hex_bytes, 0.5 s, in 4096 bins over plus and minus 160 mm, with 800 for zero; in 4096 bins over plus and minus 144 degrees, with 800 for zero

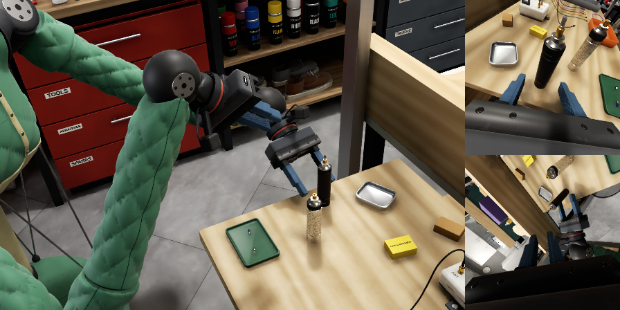R 20 517 748, 70 64 32, -71 69 16, 18. L 115 742 821, 45 50 -74, -85 -1 -52, 62. Camera 778, -5 62 78, 100 9 0

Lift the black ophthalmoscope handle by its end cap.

8058007FE800800800D567DC800953806804802702
